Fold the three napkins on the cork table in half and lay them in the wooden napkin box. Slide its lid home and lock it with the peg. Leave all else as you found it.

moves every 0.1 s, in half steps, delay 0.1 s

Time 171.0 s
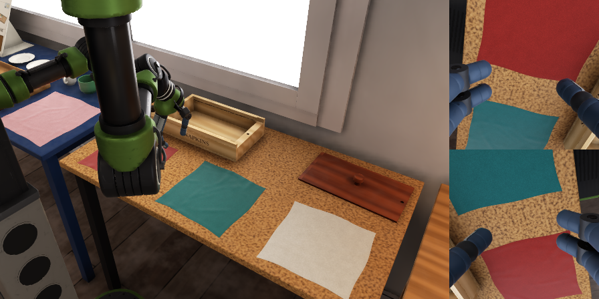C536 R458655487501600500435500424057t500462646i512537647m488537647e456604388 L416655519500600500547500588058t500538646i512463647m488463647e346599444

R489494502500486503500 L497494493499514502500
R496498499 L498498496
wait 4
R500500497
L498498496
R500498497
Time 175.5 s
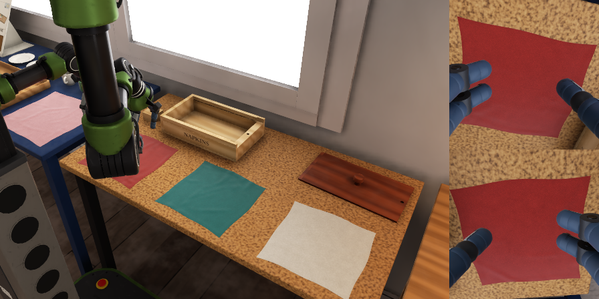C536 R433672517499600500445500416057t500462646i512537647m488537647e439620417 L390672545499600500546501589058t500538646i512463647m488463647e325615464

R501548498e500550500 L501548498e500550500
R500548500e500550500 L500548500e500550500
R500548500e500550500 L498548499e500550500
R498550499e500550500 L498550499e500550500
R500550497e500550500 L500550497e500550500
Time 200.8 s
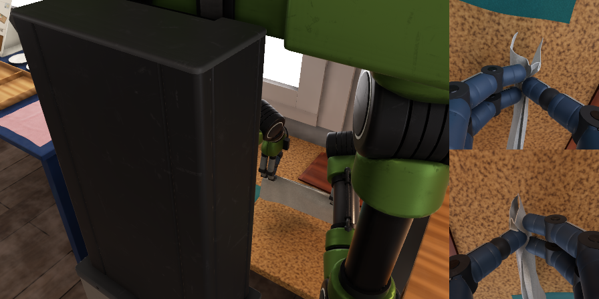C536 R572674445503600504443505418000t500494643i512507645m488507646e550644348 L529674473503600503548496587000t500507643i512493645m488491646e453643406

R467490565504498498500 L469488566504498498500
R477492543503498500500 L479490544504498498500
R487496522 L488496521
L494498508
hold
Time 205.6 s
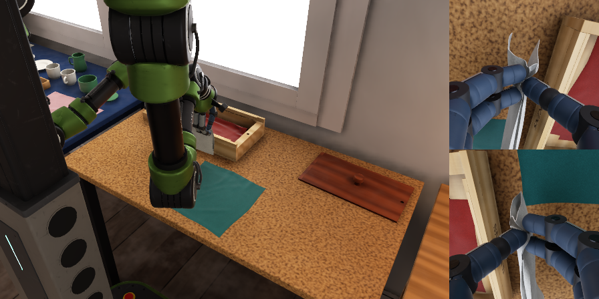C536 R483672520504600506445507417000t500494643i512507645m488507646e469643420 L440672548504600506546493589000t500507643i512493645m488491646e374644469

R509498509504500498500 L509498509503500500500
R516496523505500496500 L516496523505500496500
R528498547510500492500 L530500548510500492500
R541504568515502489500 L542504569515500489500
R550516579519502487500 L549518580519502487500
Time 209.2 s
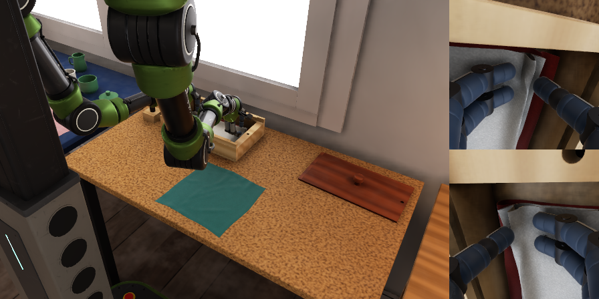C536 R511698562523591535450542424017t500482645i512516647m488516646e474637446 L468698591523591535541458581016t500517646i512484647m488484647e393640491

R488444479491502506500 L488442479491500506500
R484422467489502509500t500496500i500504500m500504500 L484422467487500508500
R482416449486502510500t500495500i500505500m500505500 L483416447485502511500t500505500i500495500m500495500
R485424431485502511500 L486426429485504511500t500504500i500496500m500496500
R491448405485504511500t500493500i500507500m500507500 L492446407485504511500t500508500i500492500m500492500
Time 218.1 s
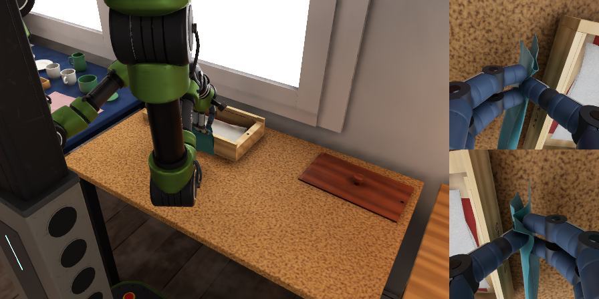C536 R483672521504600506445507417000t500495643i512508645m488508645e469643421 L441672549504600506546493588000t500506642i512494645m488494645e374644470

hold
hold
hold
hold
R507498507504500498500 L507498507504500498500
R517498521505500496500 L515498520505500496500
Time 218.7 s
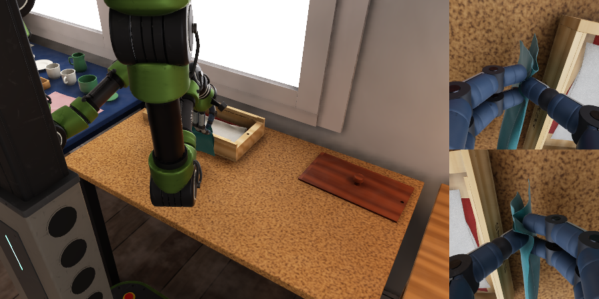C536 R483672521504600506445507417000t500495643i512508645m488508645e469643421 L441672549504600506546493588000t500506642i512494645m488494645e374644470

R531500543510500492500 L529500542510500492500
R541506563515500489500 L540506562515500489500
R548518575519500487500 L548516575519500487500
R549530576521498488500 L551528577521500488500
R549540573521498488500 L550540574521500488500
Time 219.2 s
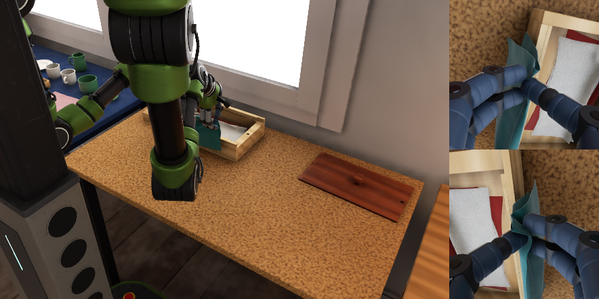C536 R491673533511598515445518418000t500495643i512508645m488508645e470642427 L448673561510598515545482587000t500506642i512494645m488494645e379644475

R547548569521500488500 L547548569521498488500
R545552565518500488500 L543552567519498487500
R541556563518500488500 L540556562518500488500
R537556558517500490500 L537556558515500489500
R535556551516500491500 L534556553514500490500
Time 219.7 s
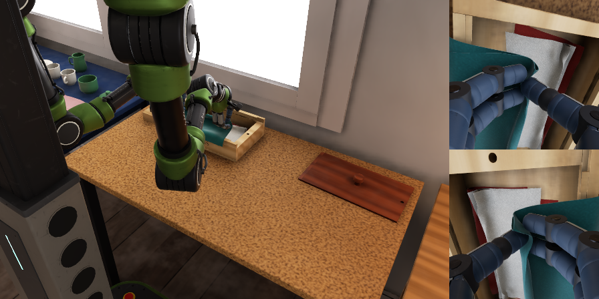C536 R501684548519594528448533421000t500495643i512508645m488508645e471641434 L459684576518594528543467584000t500506642i512494645m488494645e385643481

R531552546513500492500 L533552547513500492500
R529548542510500492500 L529548542512500494500
R525540537 L525540537
R521534532 L521532532505500496500
R516524523503500500500 L516524523
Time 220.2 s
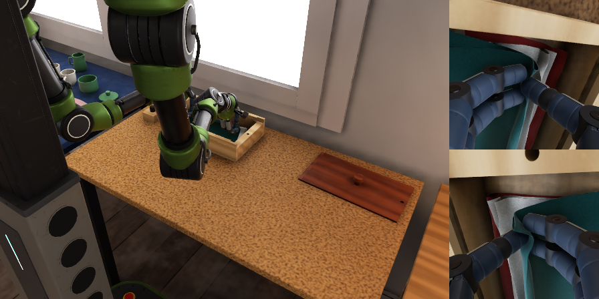C536 R508695559523591534450541424000t500495643i512508645m488508645e473638442 L465695587523591535541459581000t500506642i512494645m488494645e390641488

R511516515 L511514515
Rt500501499i500499499m500498499 L505506506t500500501i500500499m500500499
Rt500493501i500504500m500504500 L502500501t500506502i500495501m500495501
Rt500488502i500508501m500508501 Lt500511503i500491502m500491502
Rt500488502m500509501 Li500491502m500491502
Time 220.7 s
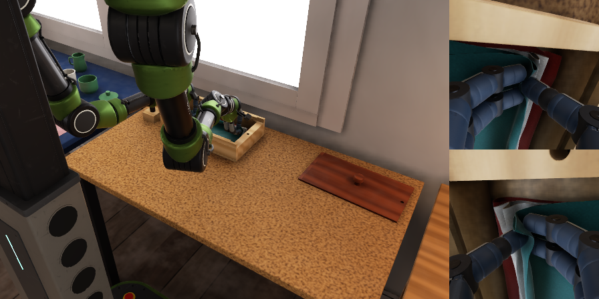C536 R510698561523591535450542425000t500492643i512509645m488509645e474637445 L467698590524591535541458581000t500508644i512491645m488492645e392641490

Rm500506501 Li500494501
Rt500497501
hold
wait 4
R496486495499500502500t500499499i500502500m500501500 L498486496499500502500t500501500i500499500m500499500
R494472491496500502500t500496499i500504500m500504500 L494472491495500504500t500504500i500496500m500496500
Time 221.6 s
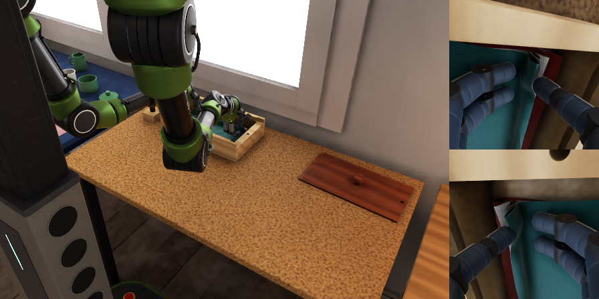C536 R510698561523591535450542425016t500483646i512515646m488516646e474637445 L467698590524591535541458581016t500517646i512484646m488484647e392641490

R491446481492500504500t500497500 L490444483491500506500
R490426473487500508500t500496500i500504500m500505500 L488424472487500508500t500504500
R502418462486502510500t500497500i500504500m500504500 L492412465485502511500t500505500i500495500m500495500
R519426455486506512500t500495500i500505500m500504500 L501418460482504512500m500496500
R550446447488512511500m500503500 L518432457481506513500t500506500i500494500m500494500
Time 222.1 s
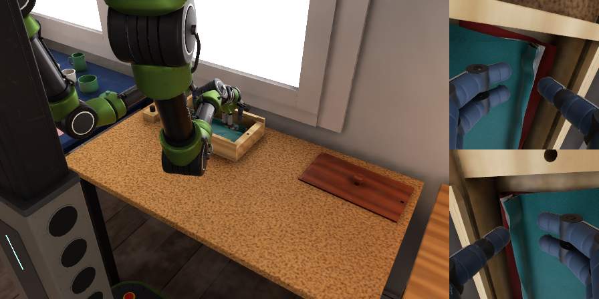C536 R508687557520593529448536422025t500478645i512520646m488521646e474638442 L465686586519594529542465584025t500522646i512480646m488480647e391641489

R575466442490516510500t500496500i500504500m500504500 L531446456480506515500t500503500i500496500m500496500
R596482436491520509500 L544456455480508515500t500506500i500494500m500494500
R607490431491522509500t500497500i500503500m500504500 L548464453480508515500t500503500i500496500m500496500
R611494429493522507500 L550466452480508515500t500507500i500493500m500493500
R613494430494522508500t500497500i500504500m500503500 L550468452480508515500t500503500i500497500m500497500
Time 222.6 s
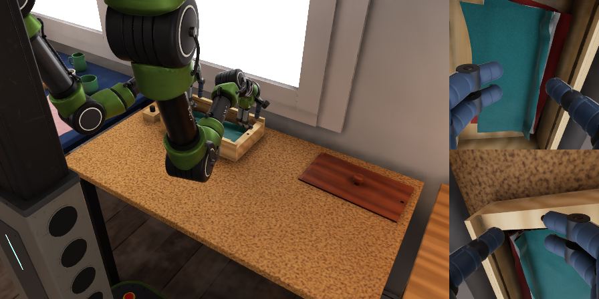C536 R524679545515597520437525427035t500473645i512525646m488526647e477639439 L472675576510598515549482585040t500529646i512472647m488472647e397639492

R611494432494522508500 L547470454481506513500t500507500i500494500m500494500
R611494432494524508500t500497500i500503500m500503500 L539474462485506511500t500503500i500497500m500497500
R613496430493524507500 L528482471490504508500t500505500i500495500m500495500
R613500430493524507500t500498500i500502500m500502500 L518488481492504504500i500497500m500497500
R611504432493522507500 L508492489t500502500
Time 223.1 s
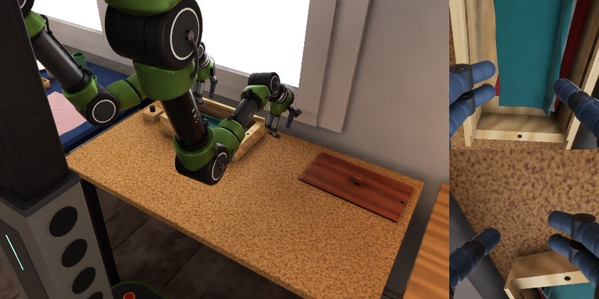C536 R551679528511599513422517439043t500469645i512530646m488530647e486638438 L481669567501600502555498584053t500536646i512466647m488466647e407635497

R611508432493522507500m500501500
R610514430493522507500
R610518433493522507500
R609522432494522505500
R609524432494522505500
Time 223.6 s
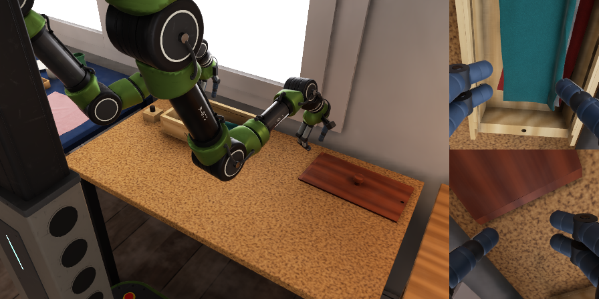C536 R575682514507600506413509452045t500468645i512531646m488531647e497634440 L482669566501600500555500583056t500537646i512464647m488464647e407635497

R609524432495522507500
R608522434494522508500
R599520440495520507500
R584516446494518505500
R560512459496514502500
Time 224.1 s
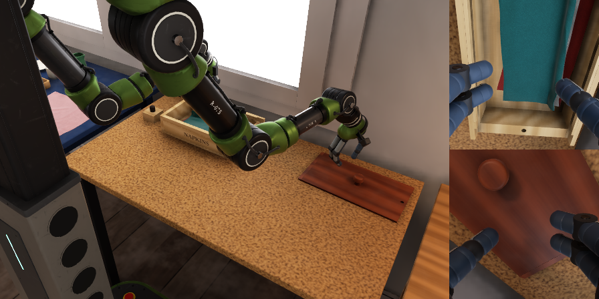C536 R598687500501600502406502466045t500468645i512531646m488531647e512627442 L482669566501600500555500583056t500537646i512464647m488464647e407635497

R541506473497508500500
hold
R507498493
R500498497500502500500
hold
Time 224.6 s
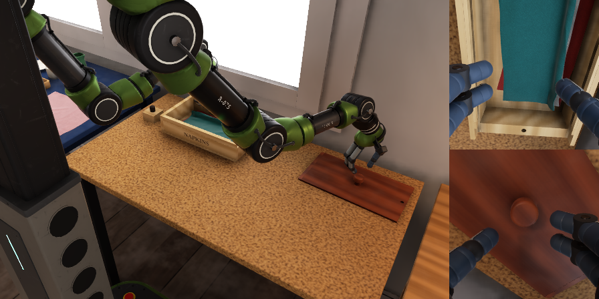C536 R606689495500600500404500471045t500468645i512531646m488531647e516624442 L482669566501600500555500583056t500537646i512464647m488464647e407635497

hold
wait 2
R497496500
R496494502 L494500501
hold
hold
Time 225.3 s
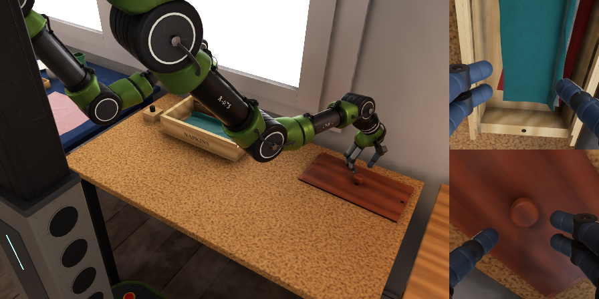C536 R606689495500600500404500472045t500468645i512531646m488531647e517624443 L482669566500600500555500583056t500537646i512464647m488464647e407635497

hold
hold
R498506496
R499516494
R500532493i500499500m500499500
R500542493
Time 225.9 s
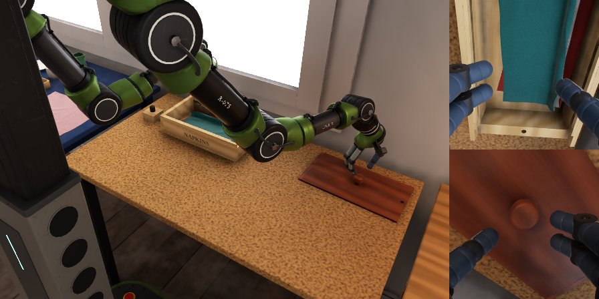C536 R606691495500600500404500472045t500468645i512531646m488531647e517624443 L482669566500600500555500583056t500537646i512464647m488464647e407635497

R499544494
R498538496
R498528499
R497518500
hold
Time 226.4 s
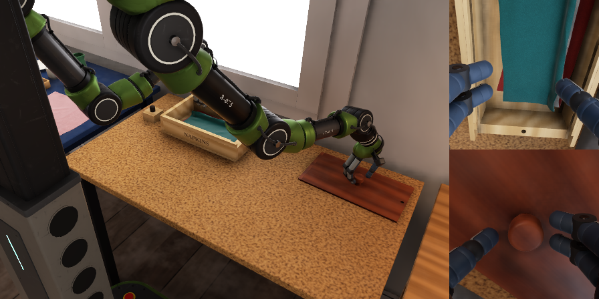C536 R606700494500600500404500472044t500468645i512530646m488530647e519622443 L482669566500600500555500583056t500537646i512464647m488464647e407635497

hold
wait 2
Rt500505500i500496500m500495500
hold
Ri500496500m500495500
Rt500504500i500496500m500495500
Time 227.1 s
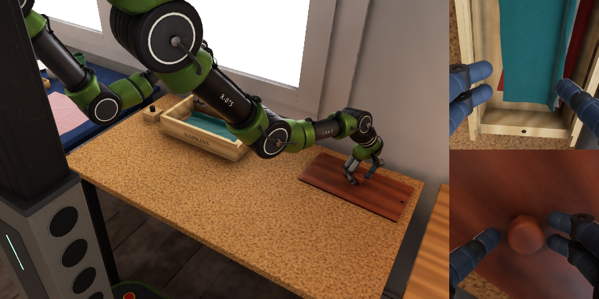C536 R606700494500600500404500472037t500472645i512527646m488526647e519622444 L482669566500600500555500583056t500537646i512464647m488464647e407635497

Rt500504500i500496500m500495500
Rt500504500i500496500m500495500
Rt500504500i500496500m500495500
Rt500504500i500496500m500495500
Rt500504500i500496500m500500499
Rt500499500i500496500m500501499
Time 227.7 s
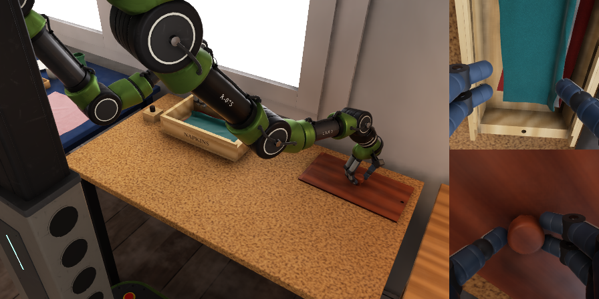C536 R606700494500600500404500472025t500478646i512520647m488521646e519622444 L482669566501600500555500583056t500537646i512464647m488464647e407635497

Rt500505498i500497499m500494498
Rt500517493i500488496m500484495
Rt500523490i500483494m500480494
Ri500484494
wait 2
R498492499
R497486498
R496474499
R489460502
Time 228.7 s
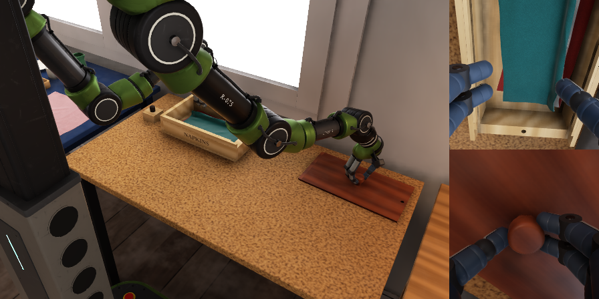C536 R606700494500600500404500472021t500480644i512519646m488519646e518623443 L482669566500600500555500583056t500537646i512464647m488464647e407635497

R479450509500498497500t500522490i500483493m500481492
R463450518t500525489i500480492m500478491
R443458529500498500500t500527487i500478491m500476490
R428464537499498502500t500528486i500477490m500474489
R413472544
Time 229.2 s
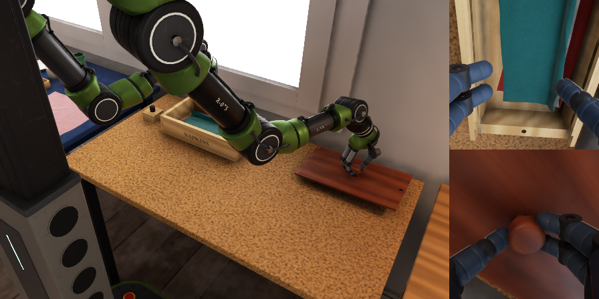C536 R599691498500600500404500471021t500481644i512519646m488519647e511627442 L482669566500600500555500583056t500537646i512464647m488464647e407635497

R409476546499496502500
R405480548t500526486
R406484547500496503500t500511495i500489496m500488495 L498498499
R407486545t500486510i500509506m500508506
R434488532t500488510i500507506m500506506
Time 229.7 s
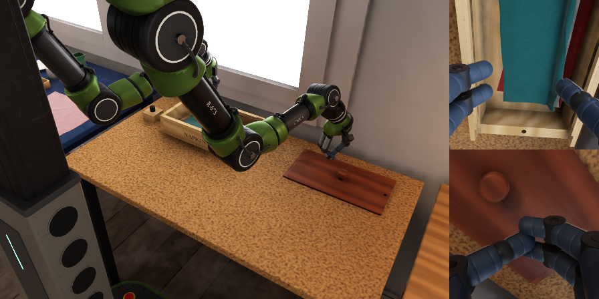C536 R580686508500600499405499469000t500500636i512504641m488502641e500632442 L482669566501600500555500583056t500537646i512464647m488464647e407635497

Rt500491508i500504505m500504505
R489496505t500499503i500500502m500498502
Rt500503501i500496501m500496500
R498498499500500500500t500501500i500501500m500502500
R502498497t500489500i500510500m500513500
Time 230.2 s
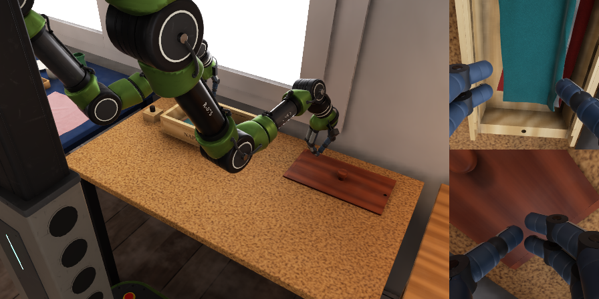C536 R574685511499600499405499468000t500492646i512508647m488505647e498633443 L482669566501600500555500583056t500537646i512464647m488464647e407635497

R505500493t500480500i500519500m500522500
R512502489t500479500i500520500m500521500
R522504486i500514500
R529506483
R533508481501500498500
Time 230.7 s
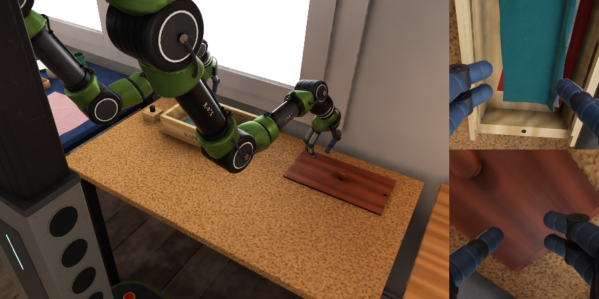C536 R576686510499600499405499468039t500471646i512527647m488527647e499633443 L482669566501600500555500583056t500537646i512464647m488464647e407635497

R535508481
R535508478
R535508478
R534510480
R537508479
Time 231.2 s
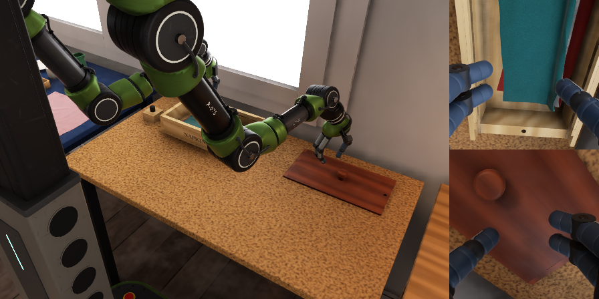C536 R585689505499600500405499468044t500469646i512530647m488530647e504631442 L482669566501600500555500583056t500537646i512464647m488464647e407635497

R535508481
R534508480
R531510480
R526516484
R518524488501500498500
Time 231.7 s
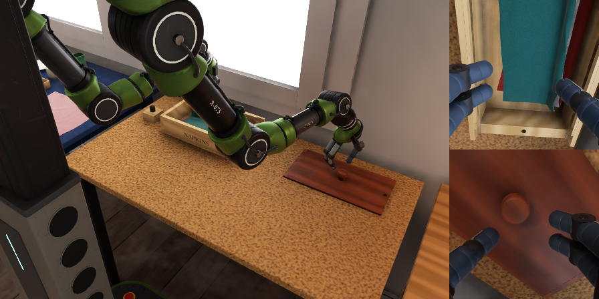C536 R592691501499600500405499468044t500469646i512530647m488530647e508629442 L482669566501600500555500583056t500537646i512464647m488464647e407635497

R507534493
R502540497
R500536497
R498526499
R498514499
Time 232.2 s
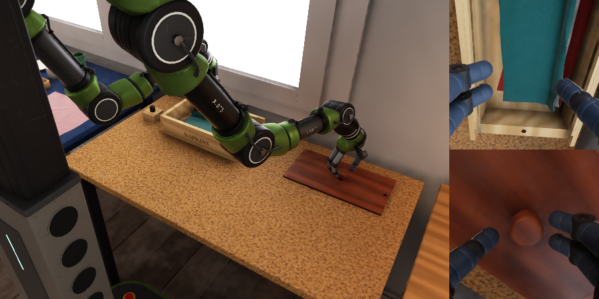C536 R594699500500600500405500468044t500469646i512530647m488530647e510628443 L482669566501600500555500583056t500537646i512464647m488464647e407635497

hold
hold
hold
Rt500505500i500495500m500494500
hold
Rt500505500i500495500
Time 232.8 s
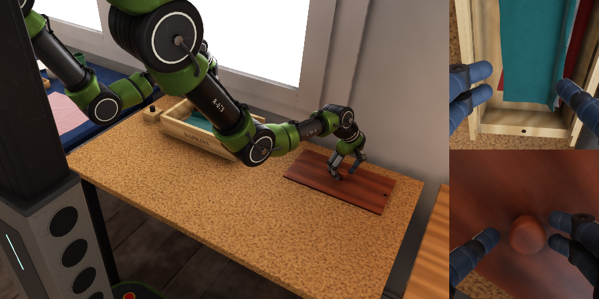C536 R595700500500600500405500468037t500472646i512527647m488526647e510628443 L482669566501600500555500583056t500537646i512464647m488464647e407635497

Rt500505500i500495500m500494500
Rt500505500i500495500m500494500
Rt500505500i500495500m500494500
Rt500505500i500495500m500499500
R498498499t500505500i500495500m500500499
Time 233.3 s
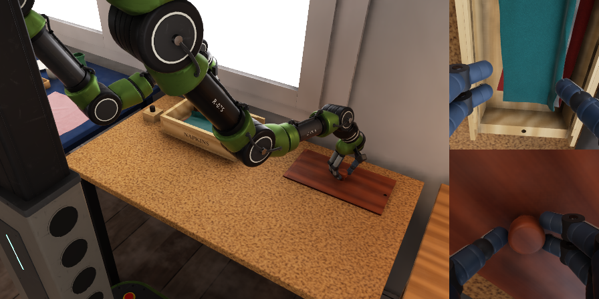C536 R594700500500600500405500468025t500479646i512521647m488522647e510628443 L482669566501600500555500583056t500537646i512464647m488464647e407635497

Rt500502499i500498499m500496499
Rt500514494i500489496m500486495
Rt500522489i500482492m500479492
Rt500522490i500482493
Rt500522490i500482493m500480493
hold
R498494499t500522490i500481493m500479492
R498486499t500523489
R496474499m500478492
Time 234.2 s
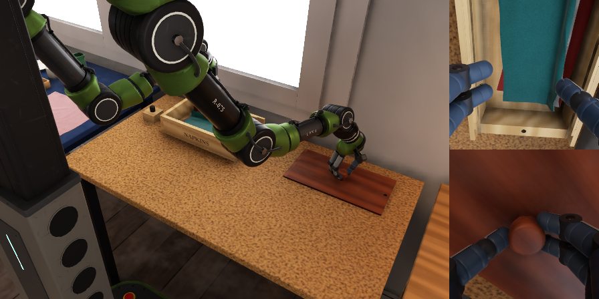C536 R595700500500600500405500468021t500481644i512519646m488520646e510628443 L482669566500600500555500583056t500537646i512464647m488464647e407635497

R488458504t500524488i500480492m500478491
R478446511t500525488i500479492m500476491
R459446520t500527486i500476490m500474489
R439452531499500502500t500528485i500475489m500473488
R420460541
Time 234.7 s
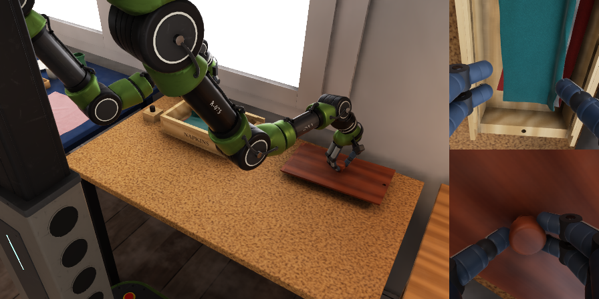C536 R589691503500600500405500468020t500482644i512519646m488520647e506630442 L482669566500600500555500583056t500537646i512464647m488464647e407635497

R408466548
R401470550499502502500t500528486
R401472550
R408474548499500504500
R421478540499500504500
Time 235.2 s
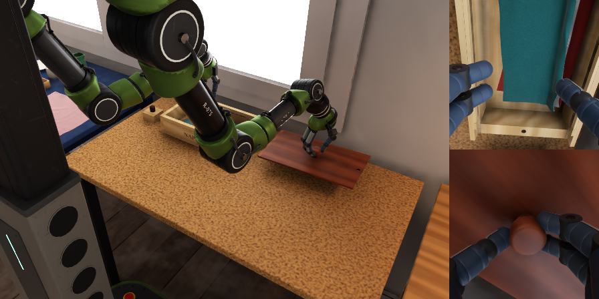C536 R571685513499600500405499469020t500482644i512519646m488520647e498633443 L482669566500600500555500583056t500537646i512464647m488464647e407635497

R441482529
R461488517
R480492508
hold
hold
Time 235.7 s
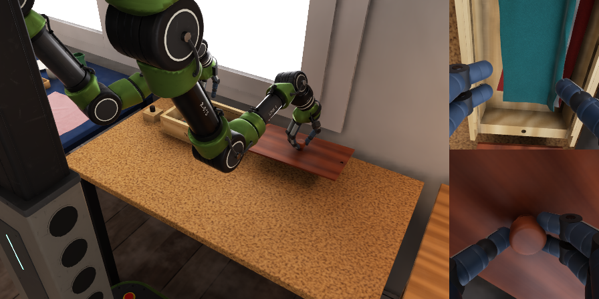C536 R561683518498600499405497469020t500482644i512519646m488520647e493634444 L482669566501600500555500583056t500537646i512464647m488464647e407635497

hold
L488500504500496500500t500499500
R500496500502500501500 L475502512500492500500m500501500
L452506523500484500500t500496500i500503500m500503500
R499498502503500502500 L433508533500476500500
R492498504 L417510542500470500500
